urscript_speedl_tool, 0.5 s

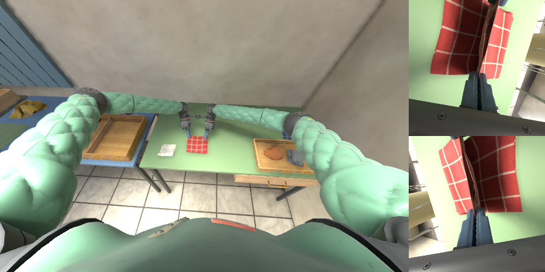R 7 801 597, -23 84 -50, 4 52 85, 2. L -113 800 608, 18 83 -52, -5 -52 -85, 2. Base. Head 0 52. Camera 1668, 0 80 61, 100 0 0

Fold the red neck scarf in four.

speedl(in_tool([-0.001, 0.053, 0.013, 0.20, 0.00, 0.05]), a=5) # right
rq_move(254) # right
speedl(in_tool([-0.003, -0.053, 0.014, -0.20, 0.00, -0.04]), a=5) # left
rq_move(255) # left
set_base([0.000, 0.000, 0.000])
set_head([0.00, 0.00])
